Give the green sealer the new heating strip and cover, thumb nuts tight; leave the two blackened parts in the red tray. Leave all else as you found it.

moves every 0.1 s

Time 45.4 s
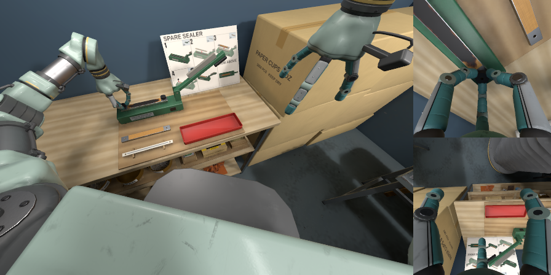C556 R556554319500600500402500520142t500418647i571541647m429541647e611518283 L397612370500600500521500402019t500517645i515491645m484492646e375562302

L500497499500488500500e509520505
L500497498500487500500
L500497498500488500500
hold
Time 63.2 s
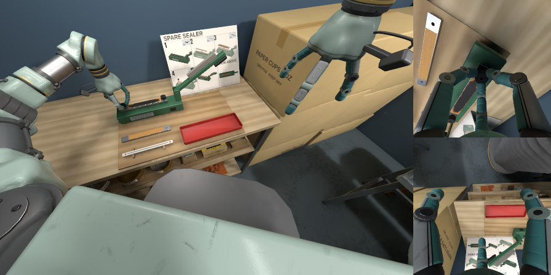C556 R556554319500600500402500520142t500418647i571541647m429541647e612518282 L396611369500600500400500507019t500517645i516491645m486490646e375559302

L502497498500428500500
L502497498500428500500m526516481
L502496498500428500500
L502496498500428500500
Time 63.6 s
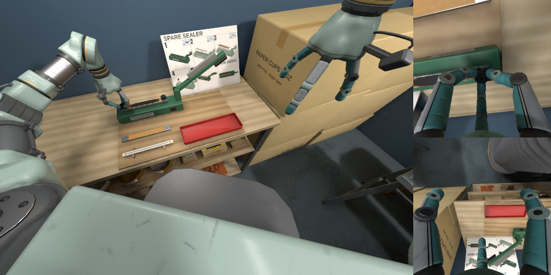C556 R556554319500600500402500520142t500418647i571541647m429541647e612518282 L397611369500600500430500428019t500517645i516491645m486490646e375562302

L502496498500428500500
L501496499500430500500
L501495499500444500500
L501494499500460500500
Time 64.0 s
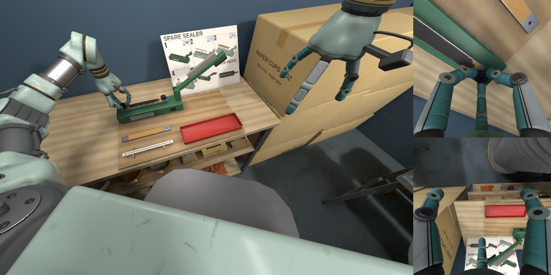C556 R556554319500600500402500520142t500418647i571541647m429541647e612518282 L397611369500600500505500400019t500517645i516491645m486490646e376566303

L501493498500472500500
L501494498500477500500e506509504
L500495499500485500500
Lt500481489m525517481
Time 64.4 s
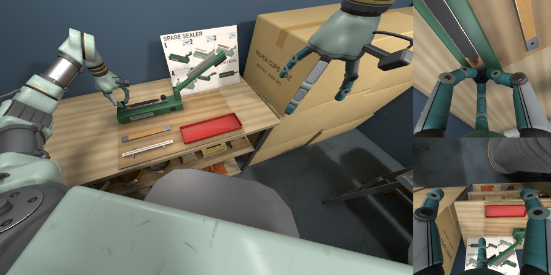C556 R555554319500600500402500520142t500418647i571541647m429541647e611518283 L397609370501600500535500406019t500517645i516491645m485490646e377568304

hold
hold
L501495498500506501500
L501491498500514501500
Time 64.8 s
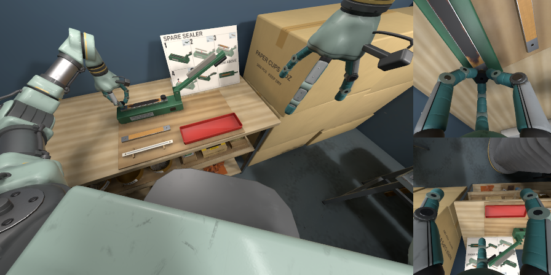C556 R555554319500600500402500520142t500418647i571541647m429541647e611518283 L396609370500600500535500406019t500517645i516491645m485491646e377568304

L503485495501531500500
L504481491500548500500e492479495
L505485485500561500500
L506491480500567500500
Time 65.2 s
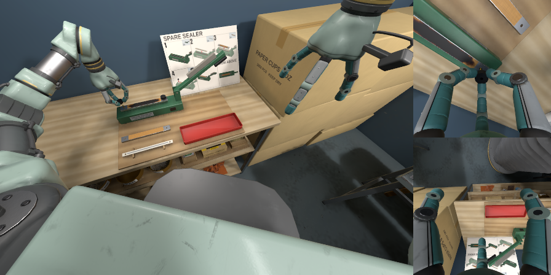C556 R555554319500600500402500520142t500418647i571541647m429541647e611518283 L397604367500600500486500401019t500517645i516491645m485491646e375561302

L508498478500569500500
L508500477500570500500
L508502478500570500500
L508502478500570500500
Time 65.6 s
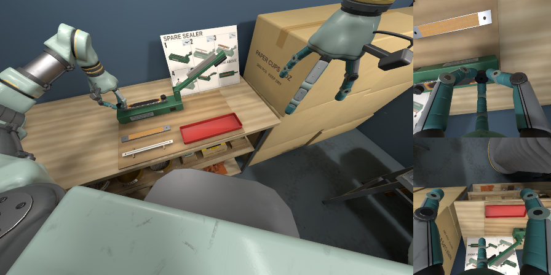C556 R556554319500600500402500520142t500418647i571541647m429541647e611518283 L400604360500600500417500445019t500517645i516491645m485491646e370558297

L508503480499570499500
L508505481499570500500i472512481
L506507483499570500500
L506509484500570500500
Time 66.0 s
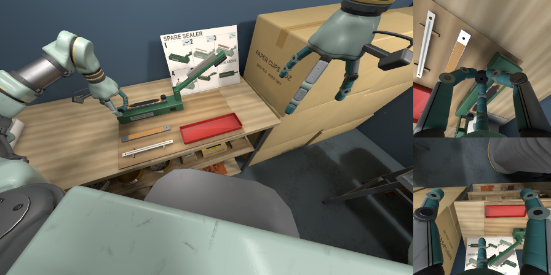C556 R556554319500600500402500520142t500418647i571541647m429541647e611518283 L402606354500600500403500526019t500517645i515490645m485491646e367556293

L504510487500570499500
L504513489500570499500
L503515492500571500500
L502518495501571500500
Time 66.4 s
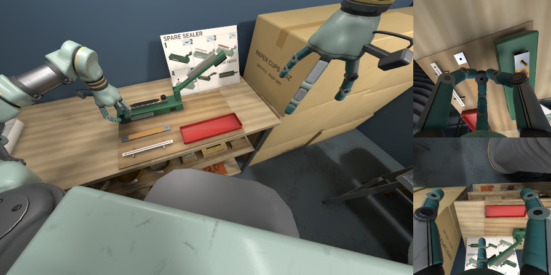C556 R556554319500600500402500520142t500418647i571541647m429541647e611518283 L403611350500600499456501590019t500517645i515490645m484491646e366556291

L502520497501570500500i473513483m527515481
L501521498500569500500
L501520498500564500500
L501518499500556500500
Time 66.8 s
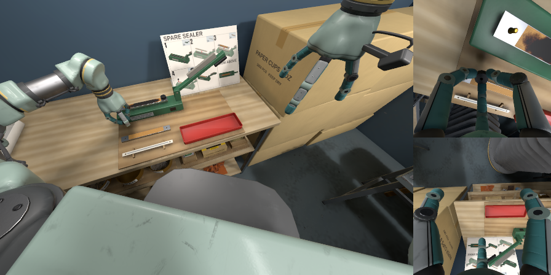C556 R556554319500600500402500520142t500418647i571541647m429541647e611518283 L404619350500600499537501593019t500516645i515490645m485491646e366557290

L501518499501537500500
L500518499t500481490i473514482
L500518498
L501517498
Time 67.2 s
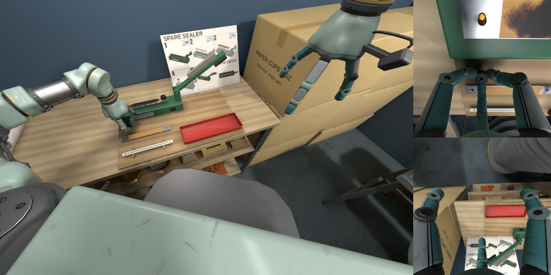C556 R555554319500600500402500520142t500418647i571541647m429541647e611518283 L404626350500600500565500576019t500516645i516490645m485491646e366558290

L501511499500500500500
L501506499
hold
hold
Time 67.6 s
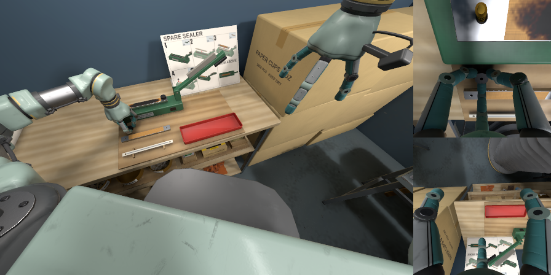C556 R556554319500600500402500520142t500418647i571541647m429541647e611518283 L404629350500600500565500576019t500517645i516490645m485491646e366559291

hold
Lt500485493i479510488m521513487
Lt500495498i492504497m508505497
Lt500501500i501500500m499500500
Lt500502500i501499500m498499500
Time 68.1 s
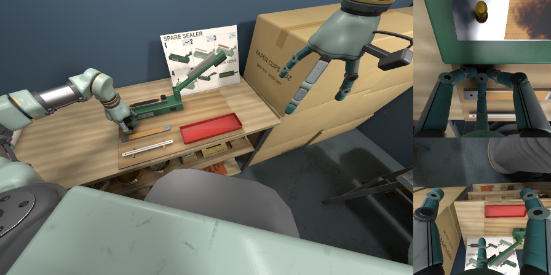C556 R556554319500600500402500520142t500418647i571541647m429541647e611518283 L404629350500600500565500576022t500518646i517490646m484490647e366559291

Lt500503499i502498499m498498499
L500496499t500503499i502498499m497498499
L501484499t500506500i505497500m494497500
L501469499500503500500t500505501
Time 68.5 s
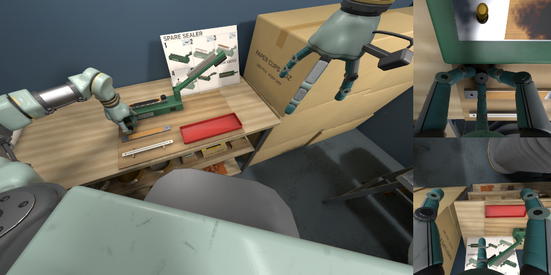C556 R556554319500600500402500520142t500418647i571541647m429541647e611518283 L404628350500600500565500576030t500522645i520488645m480488646e366559291

L501457499500519500500t500504501i503498501
L501453499500537500500
L505453503500553500500
L511455509500561500500
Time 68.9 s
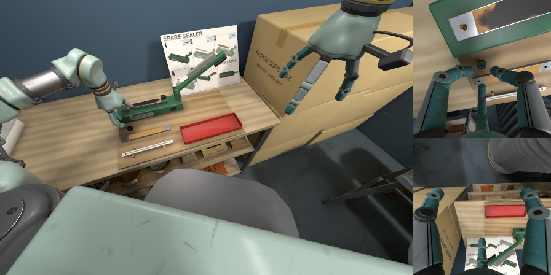C556 R556554319500600500402500520142t500418647i571541647m429541647e611518283 L404613350500600500587500549037t500526646i523486646m477486646e365554291

L522464519500565500500
L533474529500565500500t500501500
L542485537500563500500
L547492542500561500500
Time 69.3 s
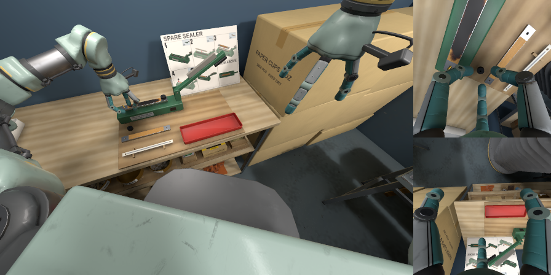C556 R556554319500600500402500520142t500418647i571541647m429541647e611518283 L414603359500600500596500473038t500527646i523486646m477486646e373549302

L549495544501559500500
L549496544501558500500
L548496542501557500500
L545496540501554500500
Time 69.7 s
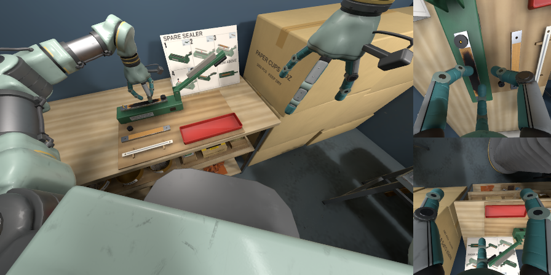C556 R555554319500600500402500520142t500418647i571541647m429541647e611517283 L430602375500600499556499417038t500527646i523486646m477486646e389546317

L537496532501544500500
L527497523501532500500
L516497513501519500500
L508498505501510500500
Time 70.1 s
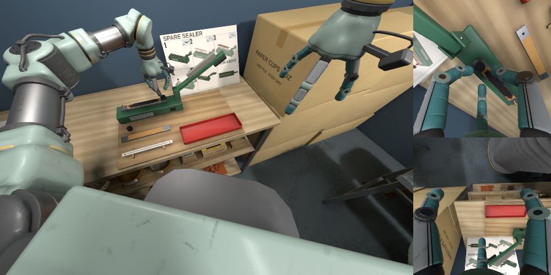C556 R555554319500600500402500520142t500418647i571541647m429541647e611517282 L441602385500600500515500401038t500527646i523486646m477486646e402543325

hold
L500499499
L500499499500500500500
hold
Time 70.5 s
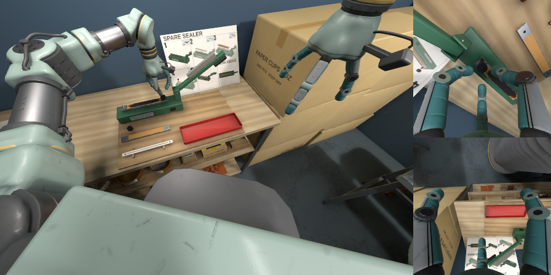C556 R555553319500600500402500520142t500418647i571541647m429541647e611517283 L441602386500600500512500401038t500527646i523486646m477486646e403543325

hold
hold
hold
L500509498500504500500
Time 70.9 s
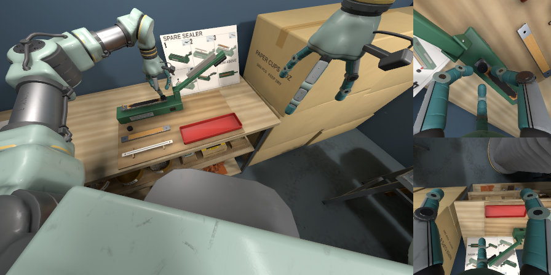C556 R555554319500600500402500520142t500418647i571541647m429541647e611517282 L441602385500600500512500401038t500527646i523486646m477486646e403543325

L500519499500507500500
L500525499500509500500e504508502
L500523499500509500500e505501502
L500516498e506496503
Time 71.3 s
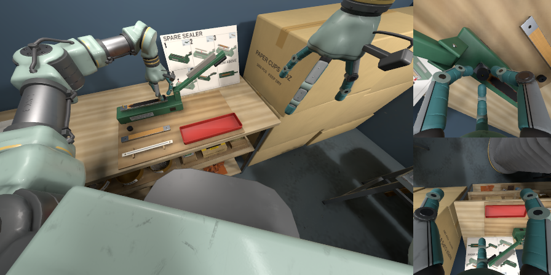C556 R555554319500600500402500520142t500418647i571541647m429541647e611517282 L441610385500600500501500400038t500527646i523487646m477486646e403545326

L500508498500504500500e505497502
Le504497501
hold
Li501499500
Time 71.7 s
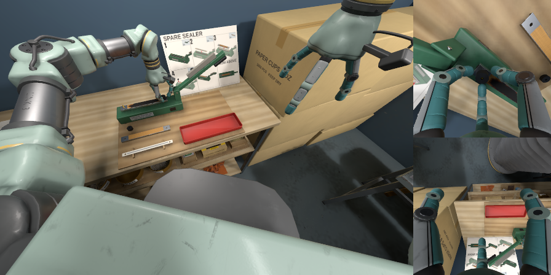C556 R555554319500600500402500520142t500418647i571541647m429541647e611517283 L441612386500600500499500400037t500527646i523487646m477486646e404544326

Li501499501
Li502499501
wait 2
L500499499t500496501i495502500m504502501
hold
Lt500496500i495503499m504502500
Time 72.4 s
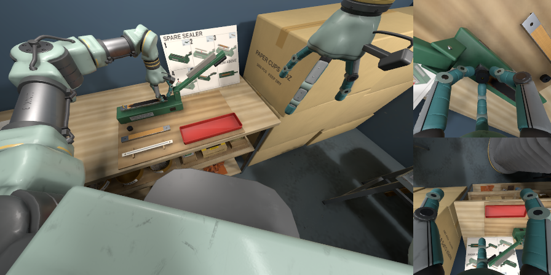C556 R555554319500600500402500520142t500418647i571541647m429541647e611517283 L441612386500600500499500400031t500524647i520488647m479488647e404544326

Lt500494500i495503500m505503500
L500499498t500494500i495503500m505503500
L500499498500499500500t500495500m505503500
Lt500499500i495503500m501501500
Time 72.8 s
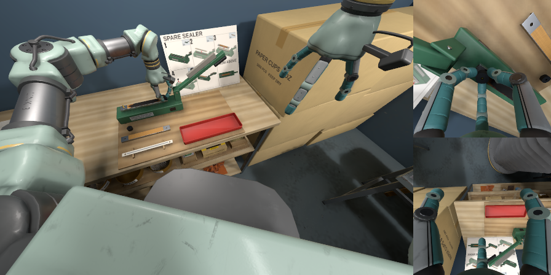C556 R555554319500600500402500520142t500418647i571541647m429541647e611517283 L441612386500600500499500400023t500519647i516490647m483490648e404544326

Lt500494497i493504496m508505496
Lt500485493i482510489m519511489
L500499499500496500500t500477487i473516480m528517480
L500498499501476500500t500476487i472516479m529517479
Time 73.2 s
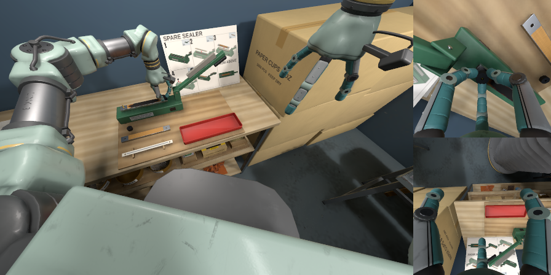C556 R555554319500600500402500520142t500418647i571541647m429541647e611517282 L441612385500600500503500400019t500517646i515492646m484491646e404544326

L500498499501454500500t500477487i473516480
L500498499500437500500
L500498499500431500500i472515480m527517480
L501498499500429500500m526518481
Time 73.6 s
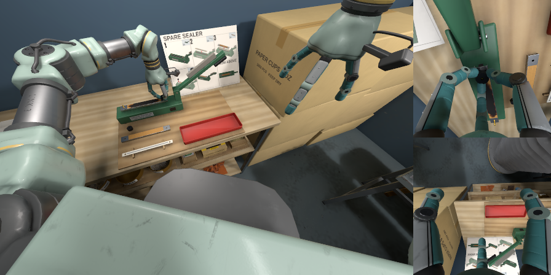C556 R555554319500600500402500520142t500418647i571541647m429541647e611517282 L441612386500600500569500427019t500517646i515493646m485490646e403545326

L501498498500429500500
L501498498500429500500
L501498498500430500500
L501498498500430500500
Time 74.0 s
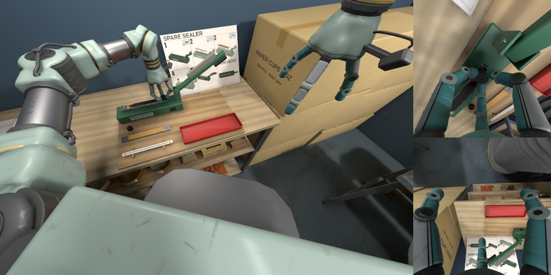C556 R555554319500600500402500520142t500418647i571541647m429541647e611517282 L441612386500600500600500504019t500517646i515492646m485490646e403548326

L501498498500429500500
Re499500501 L501498498500429500500e504512502
L501498498500429500500
L501498498500429500500
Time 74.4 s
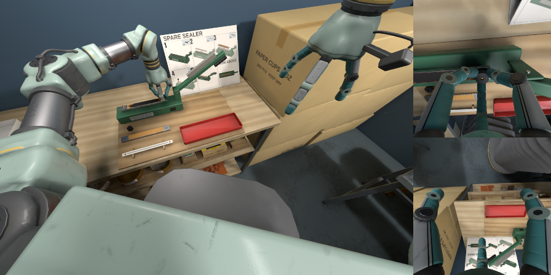C556 R555554319500600500402500520142t500418647i571541647m429541647e611517282 L441612386500600500562500578019t500517646i515492646m485490646e403551325

L501498498500429500500i471514480m526519481
L501498499500430500500
L501498499500430500500
L501498499500429500500
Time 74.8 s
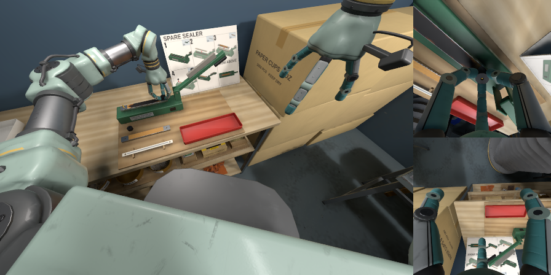C556 R555554319500600500402500520142t500418647i571541647m429541647e611517282 L441612386500600500482500598019t500517646i515492646m485491646e403554325

L501497499500429500500
L501498499500429500500e507513503
L501498499500430500500
L501498499500429500500
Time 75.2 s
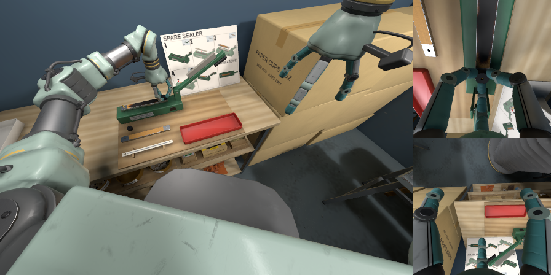C556 R555553319500600500402500520142t500418647i571541647m429541647e611517282 L441612385500600500414500551019t500517646i515492646m485491646e403558325

L501497499500429500500
L501498499500429500500
L501498499500430500500
L501498499500431500500
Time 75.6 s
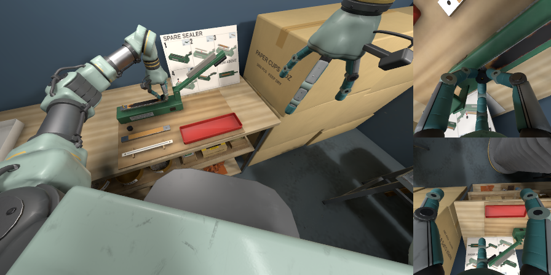C556 R555553319500600500402500520142t500418647i571541647m429541647e611517282 L441612385500600500405500469019t500517646i515492646m485491646e404562325

L501498499500432500500
L501498499500432500500
L500498499500432500500
L500498499500432500500
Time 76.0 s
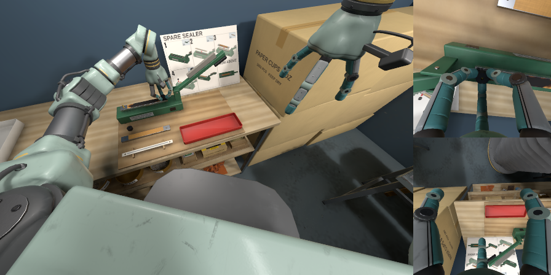C556 R555553319500600500402500520142t500418647i571541647m429541647e611517282 L441612385500600500459500409019t500517646i514492646m485491646e406566325

L500498499500432500500
L500498499500449500500
L500498499500472500500
hold
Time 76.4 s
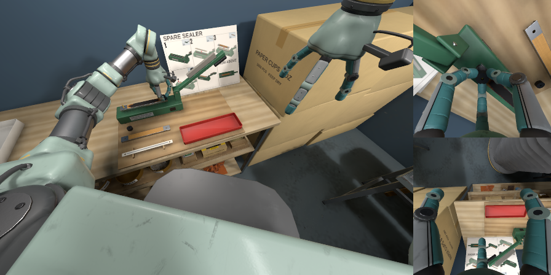C556 R555553319500600500402500520142t500418647i571541647m429541647e611517282 L441612386500600500512500401019t500517646i514491646m484491646e407569325

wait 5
L499497499
hold
hold
Lt500486493i482510489m517511490
Lt500498499i497502499m503502499
Lt500501500i501499500m499500500
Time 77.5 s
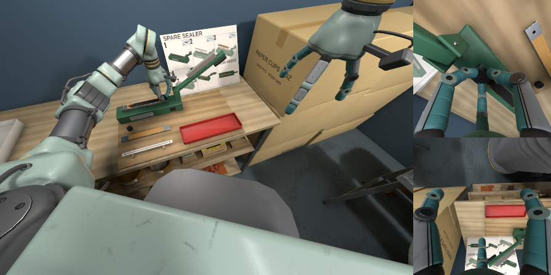C556 R555553319500600500402500520142t500418647i571541647m429541647e611517282 L441612386500600500512500401020t500518646i515492646m484491647e407569325

L500498499501504500500t500502500i502498500m498499500
L500498498501524500500t500503499i502498499m497498499e498492501
L500499498500546500500t500504499i504497499m496497499
L500499499500563500500t500504500i504498500m496498500e496479502
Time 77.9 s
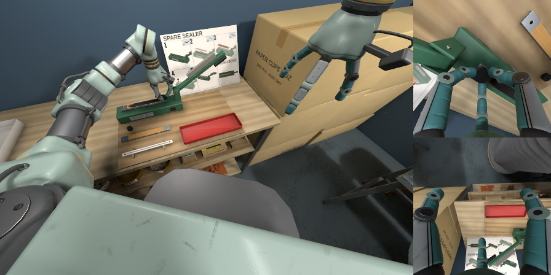C556 R555553319500600500402500520142t500418647i571541647m429541647e611517282 L441612386500600500488500401027t500522646i518489646m481489646e406566325

L501499499500569500500
L500498499500570500500
L500498498500570500500
L500498498500570500500
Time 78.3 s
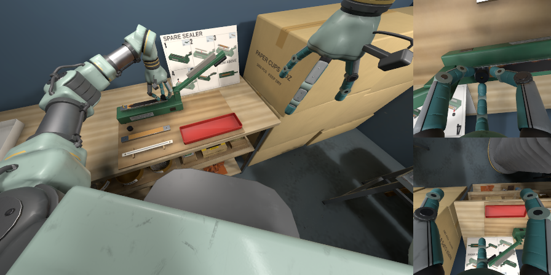C556 R555554319500600500402500520142t500418647i571541647m429541647e611517282 L441612386500600500418500442033t500525646i521488646m479488646e404560325

L501498498500571500500
L501499499500571500500
L500499499500571500500
L500498499500570500500
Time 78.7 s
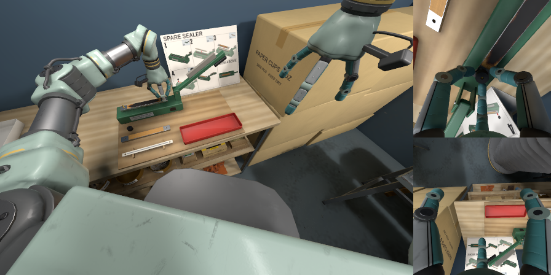C556 R555554319500600500402500520142t500418647i571541647m429541647e611517282 L441612386500600500403500524033t500525646i521488646m479488646e403556326

L500498498500570500500
L501498498500570500500
L500499498500571500500
L500498498500571500500
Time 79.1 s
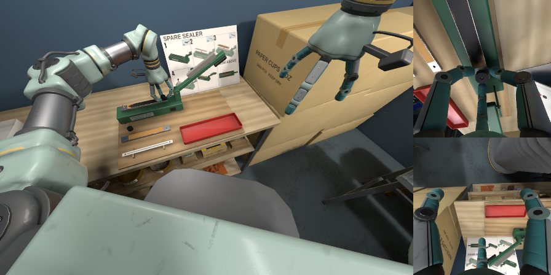C556 R555554319500600500402500520142t500418647i571541647m429541647e611517282 L441612386500600500454500589033t500525646i521488646m478488646e403552326

L500498499500571499500
L501498499500571499500
L501499499500570500500
L501499498501570500500
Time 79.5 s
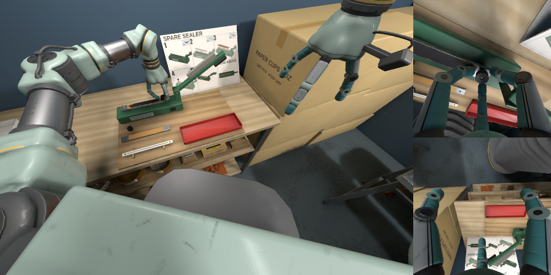C556 R555554319500600500402500520142t500418647i571541647m429541647e611517282 L441612386500600499537501593033t500525646i521488646m478488646e403549326

L500498498501571500500
L500498498500571500500
L500498499500571500500
L500498499500570500500
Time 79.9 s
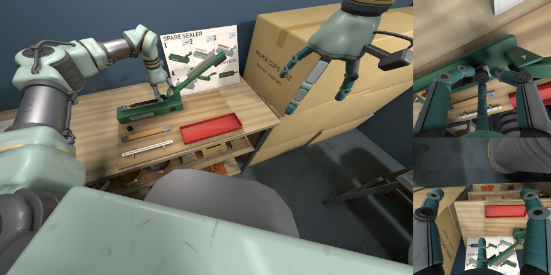C556 R555554319500600500402500520142t500418647i571541647m429541647e611517282 L441612386500600500595500533033t500525646i521488646m478488646e403546326

L500499499500570500500
L500499498500571500500
L501498499500571500500
L501498498500571500500
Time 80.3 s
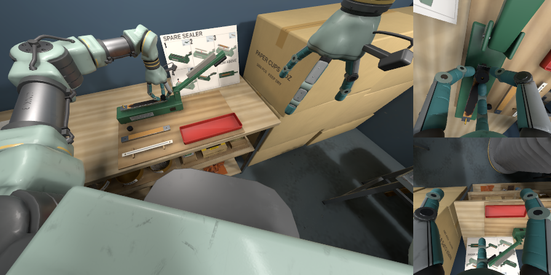C556 R555554319500600500402500520142t500418647i571541647m429541647e611517282 L441612386500600500587500450033t500525646i521488646m478488646e404543326

L500498499500570500500
L500498498500568500500
L500499498500562500500
L501499498500545500500
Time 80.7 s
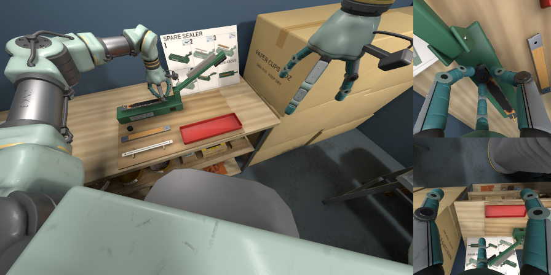C556 R555554319500600500402500520142t500418647i571541647m429541647e611517282 L441612386500600500523500403033t500525646i521488646m478488646e404541326

L501498499500526500500
L501498499500511500500
L500498499500504500500
hold
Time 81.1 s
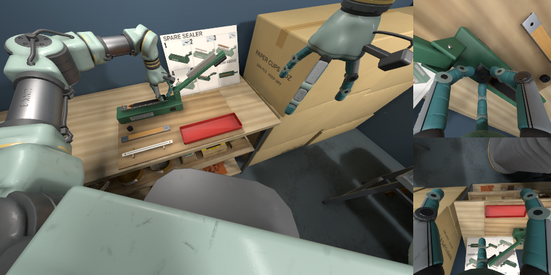C556 R555554319500600500402500520142t500418647i571541647m429541647e611517282 L441612386500600500499500400033t500525646i521488646m478488646e404541326

hold
hold
L500499498t500495500i496502500m504502500
hold
Lt500495500i496502500m504502500
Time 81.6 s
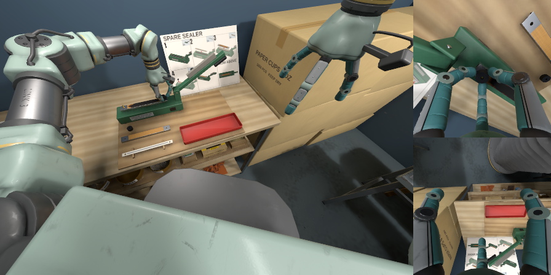C556 R555554319500600500402500520142t500418647i571541647m429541647e611517282 L441612386500600500499500400026t500521646i518490646m481490647e404541326

Lt500495500i496502500m504502500
Lt500501500i496502500m504502500
Lt500501500i501500500m504502500
Lt500491496i490506495m510506495
L500499498500499500500t500482492i480512488m520511488
Lt500482492i479512487m520511487
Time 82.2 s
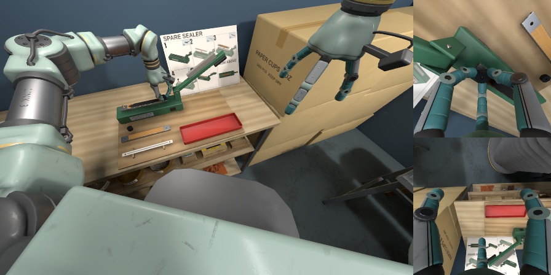C556 R555554319500600500402500520142t500418647i571541647m429541647e611517282 L441612386500600500500500400020t500518646i516490646m485492646e404541326

L500498498500496500500
L500498499500476500500e503507502
L500498499500454500500
L501498499500437500500i479511488
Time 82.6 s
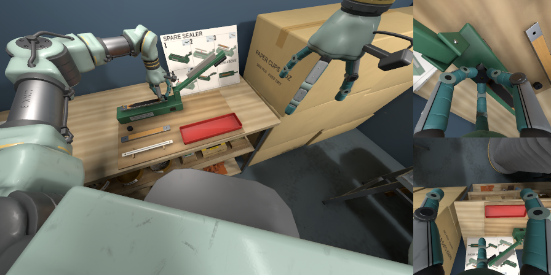C556 R555554319500600500402500520142t500418647i571541647m429541647e611517282 L441612385500600500524500403019t500518646i516492646m486491646e404542326

L501498499500431500500
L501498499501429500500
L500498499501429500500t500482491i476511486m520514486
L500498499500429500500t500480489i474513483m523515484
